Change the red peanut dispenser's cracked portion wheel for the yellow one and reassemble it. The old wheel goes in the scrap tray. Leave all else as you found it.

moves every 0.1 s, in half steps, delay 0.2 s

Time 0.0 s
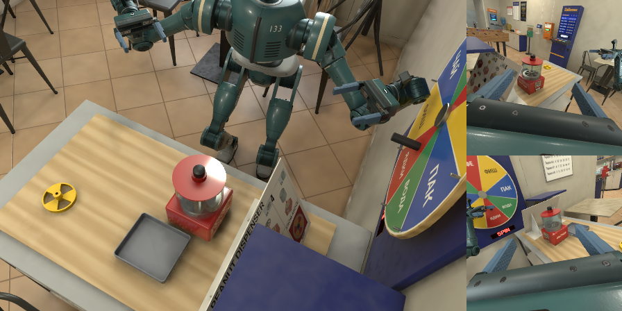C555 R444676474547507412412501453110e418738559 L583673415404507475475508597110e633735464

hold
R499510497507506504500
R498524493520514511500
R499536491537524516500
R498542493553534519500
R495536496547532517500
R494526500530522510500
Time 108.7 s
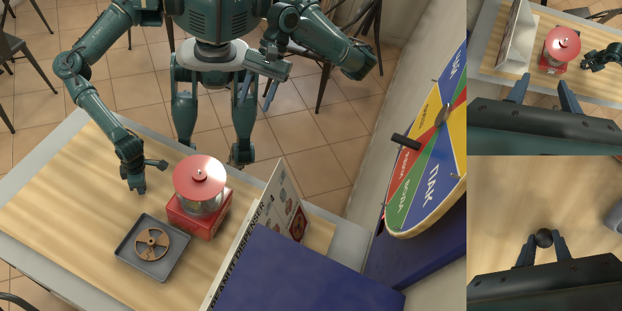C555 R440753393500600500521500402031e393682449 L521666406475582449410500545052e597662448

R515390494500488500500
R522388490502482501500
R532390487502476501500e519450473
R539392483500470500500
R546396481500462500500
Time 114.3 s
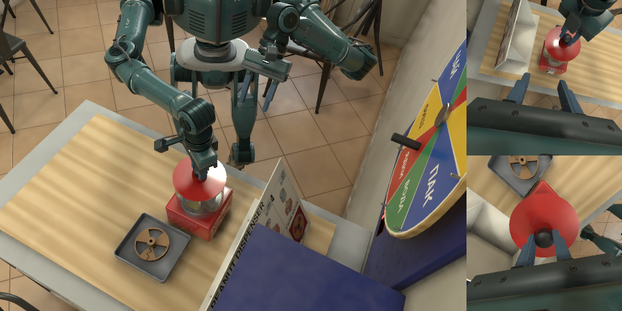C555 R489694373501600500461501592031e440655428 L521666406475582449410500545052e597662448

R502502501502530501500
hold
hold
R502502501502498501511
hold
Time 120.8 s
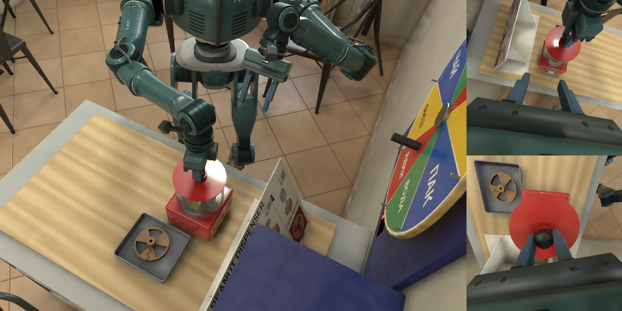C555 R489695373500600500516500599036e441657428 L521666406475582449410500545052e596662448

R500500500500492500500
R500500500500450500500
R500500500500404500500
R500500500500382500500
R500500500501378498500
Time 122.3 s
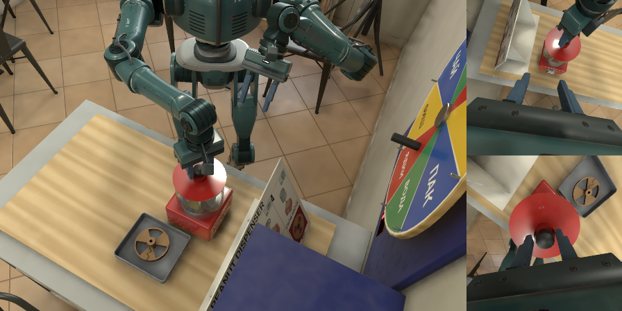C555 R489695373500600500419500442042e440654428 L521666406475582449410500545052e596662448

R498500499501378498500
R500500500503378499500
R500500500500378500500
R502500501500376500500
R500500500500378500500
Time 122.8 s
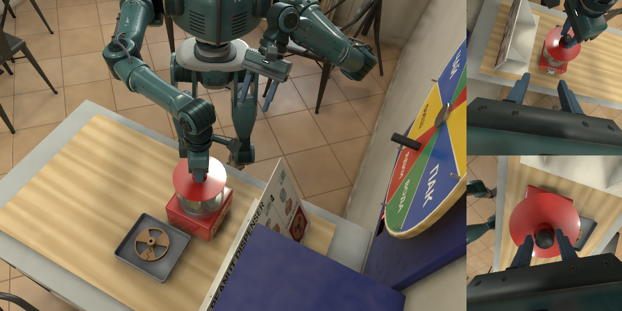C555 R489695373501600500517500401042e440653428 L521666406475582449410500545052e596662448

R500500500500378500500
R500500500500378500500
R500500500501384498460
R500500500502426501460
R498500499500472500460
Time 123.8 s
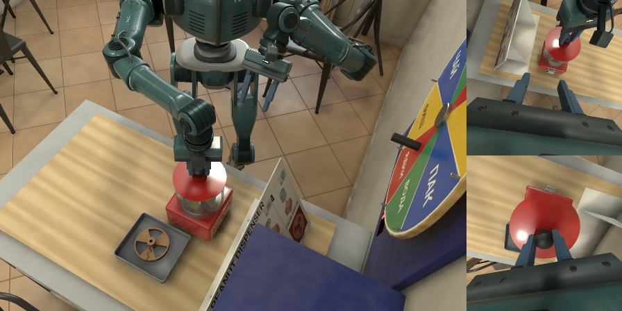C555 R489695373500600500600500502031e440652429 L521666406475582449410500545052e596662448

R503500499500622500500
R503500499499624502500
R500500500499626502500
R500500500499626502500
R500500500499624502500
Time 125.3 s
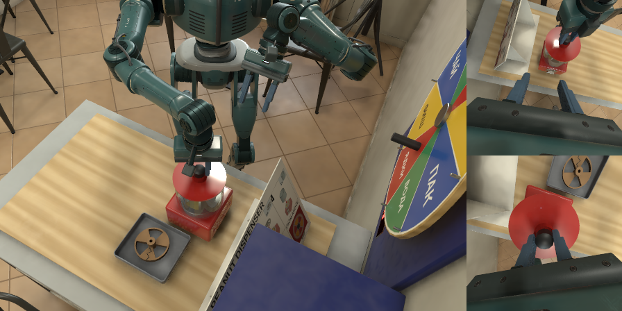C555 R489695373500600499400501506031e440654428 L521666406475582449410500545052e596662448

R503500503501624503500
R503500503501624503500
R503500503501622503500
R504500501502614501500
R504500501502574501500
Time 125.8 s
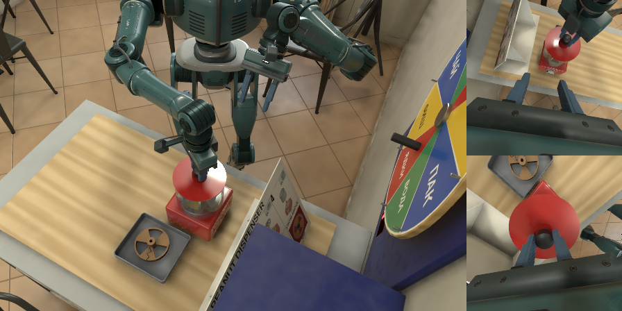C555 R489695373500600499462501592031e440656428 L521666406475582449410500545052e596662448

hold
hold
hold
R504500501502500501511
hold
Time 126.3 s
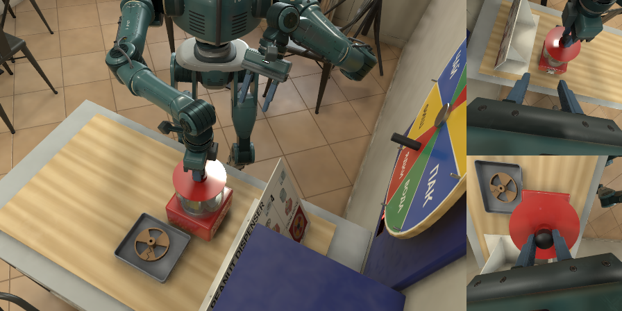C555 R489695373500600500515500599031e441657428 L521666406475582449410500545052e596662448

hold
hold
R498500499501472498500
R500500500501424498500
R500500500500390500500
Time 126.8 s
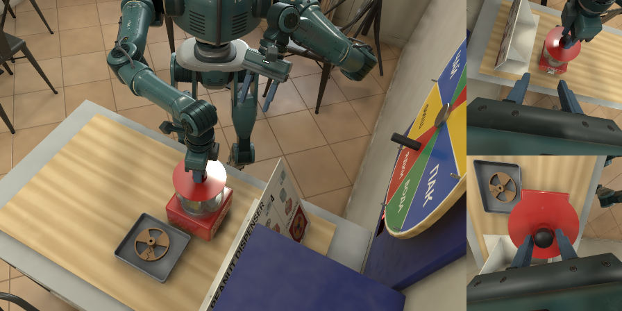C555 R489695373499600500516500599042e442656428 L521666406475582449410500545052e596662448

R500498500500380500500
R500500500500378500500
R500500500501378498500
R500500500501378498500
R500500500500376500500
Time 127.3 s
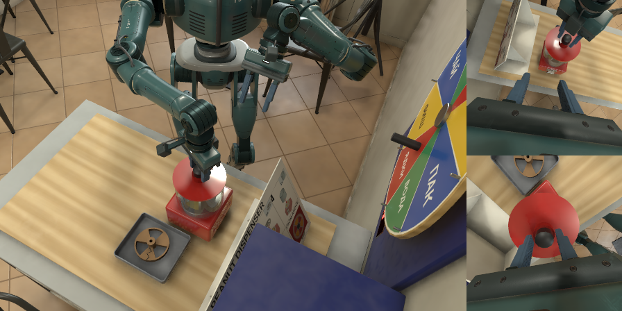C555 R489695373499600500432499573042e441655428 L521666406475582449410500545052e596662448

R500500500500376500500
R500500500500378500500
R498500499501378498500
R500500500501378498500
R500500500500378500500
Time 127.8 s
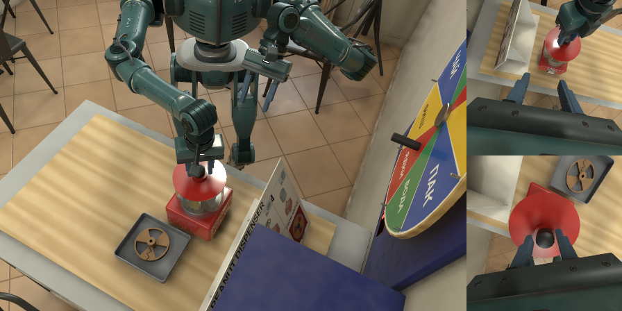C555 R489695373499600500404499471042e440654428 L521666406475582449410500545052e596662448

R500500500500376500500
R500500500500376500500
R501500498501378498500
R500500500503378499500
R500500500500378500500
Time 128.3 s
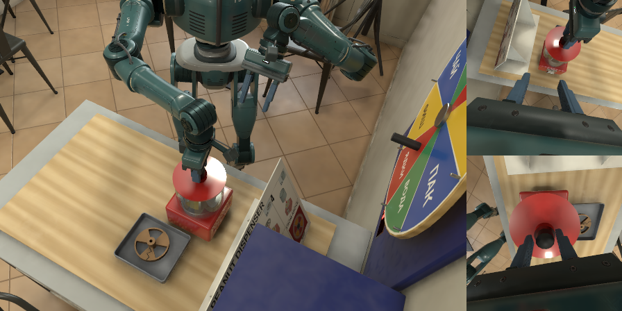C555 R489695373500600499484499401042e440653428 L521666406475582449410500545052e596662448

R500500500500376500500
R500500500500376500500
R500500500500378500500
R500500500501378498500
R500500500502404501460
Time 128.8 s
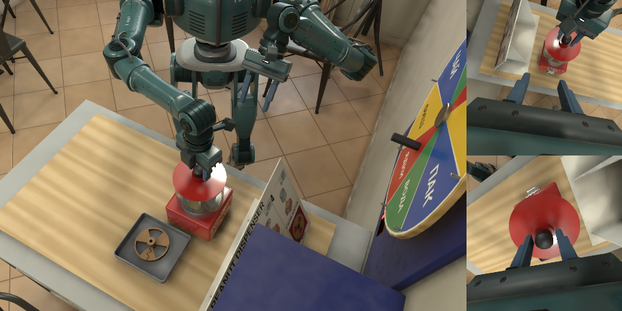C555 R489695373500600500582500442042e440653429 L521666406475582449410500545052e596662448

R500500500500452500460
R500500500500486500463
hold
R502498501500528500500
R502498501500576500500
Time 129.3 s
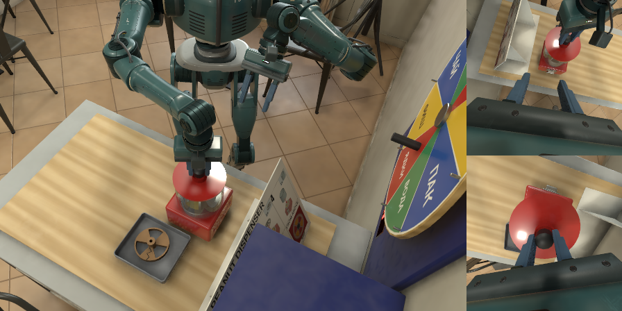C555 R489695373500600500600500504031e440652429 L521666406475582449410500545052e596662448

R502498501500610500500e503510499
R502498501500620500500
R502498501500622500500
R502498501499622502500
R502498501499622502500
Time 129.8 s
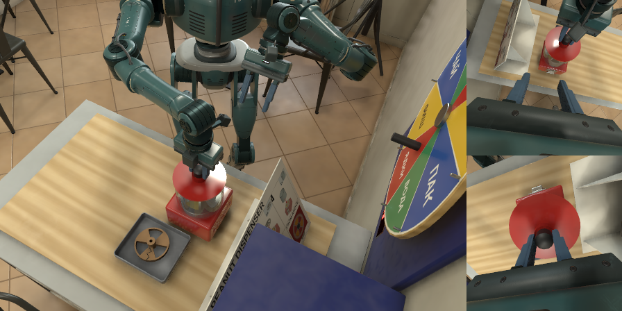C555 R489695373501600500580500441030e440654428 L521666406475582449410500545052e596662448

R502498501499622502500
R502498501500624500500
R502498501500624500500
R502498501499624502500
R502498501499622502500
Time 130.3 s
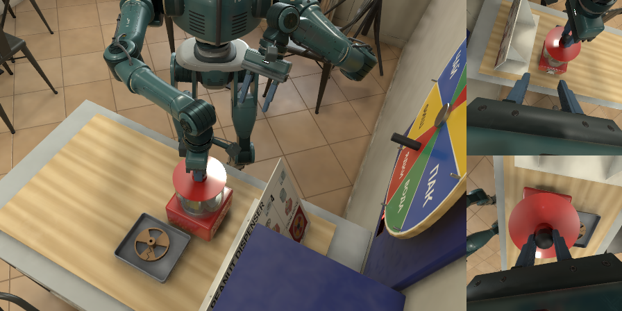C555 R489695373500600500482500402030e440654428 L521666406475582449410500545052e596662448

R502498501499622502500
R502498501499622502500
R502498501499622502500
R502498501499624502500
R501498503499624502500
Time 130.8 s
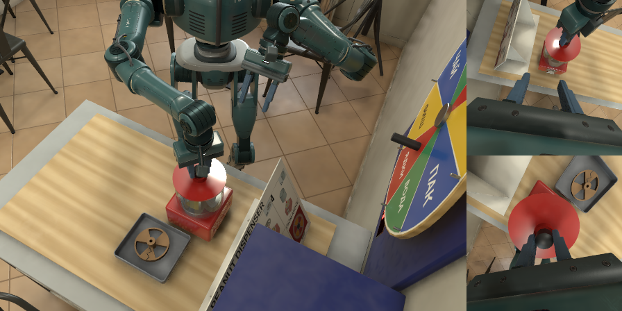C555 R489695373500600500404500472030e440655428 L521666406475582449410500545052e596662448

R501498503499622504500
R501498503501622504500
R502498501501622503500
R502498501501622503500
R504498501501624503500e509510499
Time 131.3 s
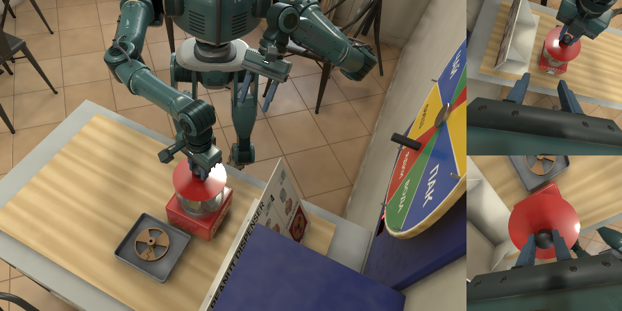C555 R489695373500600500433500574030e440655428 L521666406475582449410500545052e596662448

R504498501502598501500
R502498501500552500500
hold
hold
R499498502
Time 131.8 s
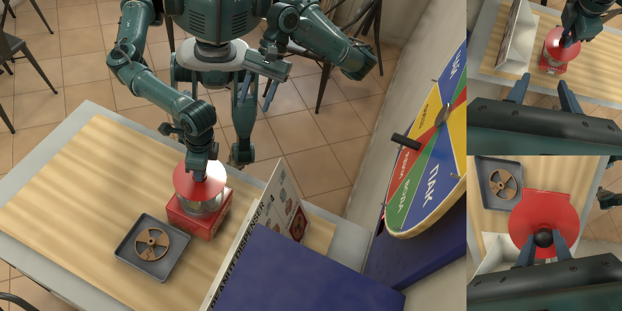C555 R489695373500600500513500599031e441657428 L521666406475582449410500545052e597662448

R499498502502504501514
hold
hold
hold
R500488500
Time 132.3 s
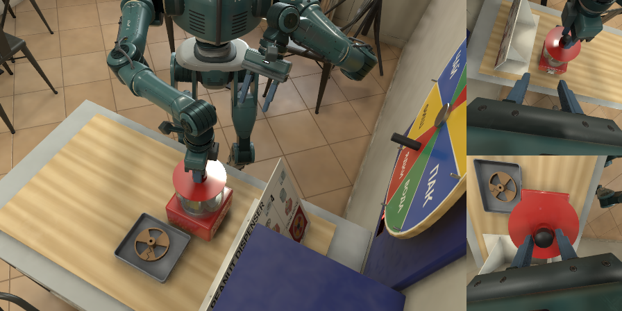C555 R489695373500600501515500599045e442657428 L521666406475582449410500545052e597662448

R500466500
R499452502497494497500
R498454508494486494500
R493464515487474489500
R493474521478460484500
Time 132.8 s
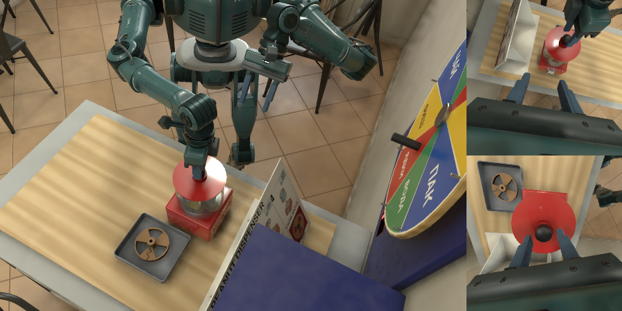C555 R489689374500600500514500599045e442654428 L521666406475582449410500545052e597662448

R491482527470450484500
R492486531467446485500
R492486531464446486500
R492486531461446490500
R492484531460450493500
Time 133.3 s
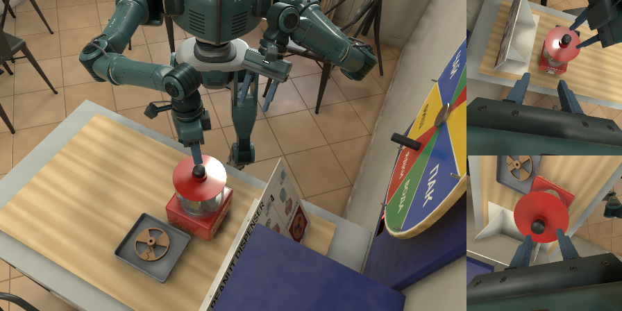C555 R487682380516597481479522595045e422657430 L521666406475582449411500545052e597662448

R491484533459454495500
R491482533465462497500
R490484530475472498500
R493488523487484500500
hold
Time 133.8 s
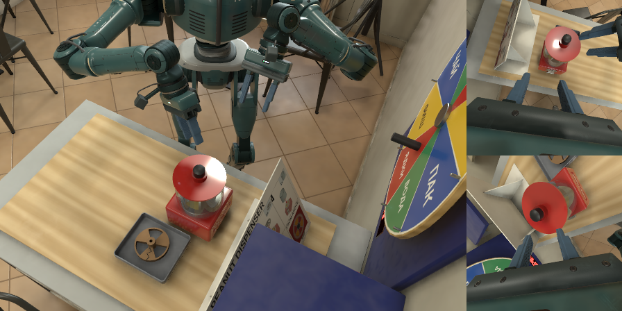C555 R485678388534585459445553564045e403662437 L521666406475582449411500545052e597662448

R499498502
hold
hold
hold
hold
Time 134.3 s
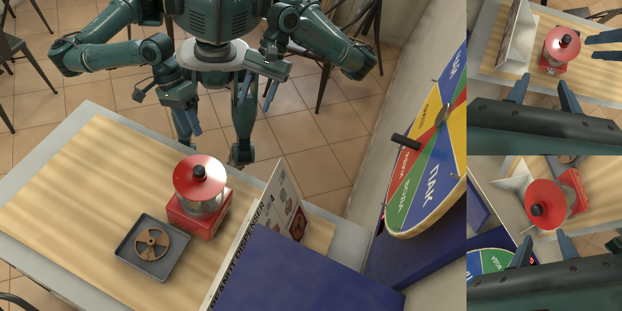C555 R484677391537582456441557557045e400663439 L521666406475582449410500545052e597662448

hold
hold
hold
hold
hold
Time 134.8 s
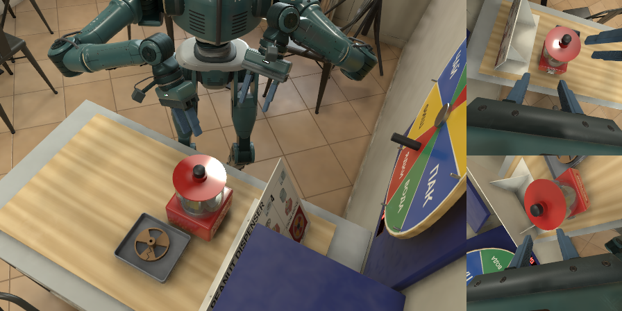C555 R484677391537582457441557557045e400663439 L521666406475582449410500545052e597662448

done
